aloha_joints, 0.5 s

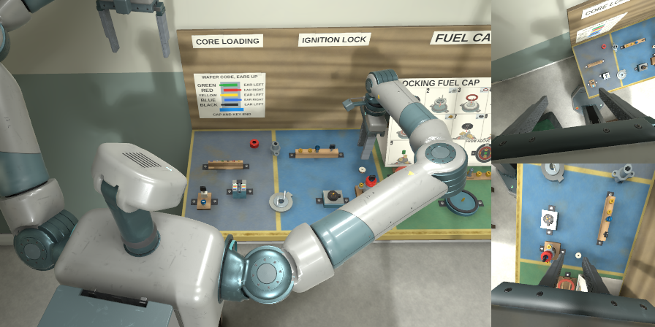R joints 113 53 -118 82 -75 83 103, 653 -458 138, -1 1 -100, 98 19 -1, 46. L joints 149 22 -124 76 142 -100 41, 560 173 501, 0 0 -100, 0 -100 0, 128. Torso joints 663. Base. Camera -317 -287 1133, 64 14 -75, 19 -98 -2
[2.598, 0.385, -2.164, 1.321, 2.474, -1.745, 0.722, 1.00, 1.973, 0.933, -2.063, 1.430, -1.306, 1.451, 1.801, 0.36, 0.663, 0.000, 0.000, 0.000]

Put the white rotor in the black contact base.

[2.600, 0.387, -2.164, 1.323, 2.475, -1.745, 0.723, 1.00, 1.813, 0.879, -2.060, 1.263, -1.331, 1.334, 1.697, 0.36, 0.663, 0.000, 0.000, 0.000]
